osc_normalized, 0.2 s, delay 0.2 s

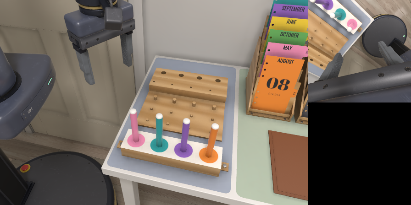R 402 -41 251, 0 -1 -100, -68 -74 1, 80. Base. Camera 535 -436 537, -8 72 -69, 100 10 -2

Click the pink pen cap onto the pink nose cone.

[-0.004, 0.002, -0.006, 0.000, 0.000, 0.000, -0.46, 0.000, 0.000, 0.000]
